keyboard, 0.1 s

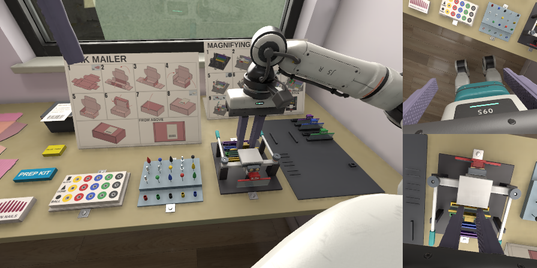R 125 347 361, 0 100 0, -100 0 -9, 24. L -151 29 96, 0 100 0, 84 0 55, 128. Base. Head -33 40. Camera 415, 0 64 77, 100 0 0

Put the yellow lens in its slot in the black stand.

R> x23
